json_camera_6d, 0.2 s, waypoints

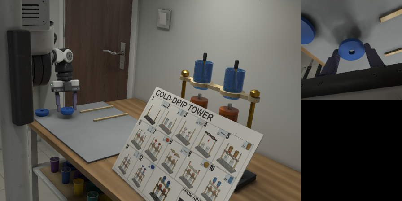R -362 34 1447, 5 100 8, 88 -8 48, 57. Base. Camera 548, 8 -95 -30
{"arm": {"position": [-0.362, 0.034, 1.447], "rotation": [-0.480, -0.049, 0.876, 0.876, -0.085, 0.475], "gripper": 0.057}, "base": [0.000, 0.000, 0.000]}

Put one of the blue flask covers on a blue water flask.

{"arm": {"position": [-0.349, -0.003, 1.429], "rotation": [-0.487, -0.040, 0.873, 0.872, -0.085, 0.482], "gripper": 0.048}, "base": [0.000, 0.000, 0.000]}
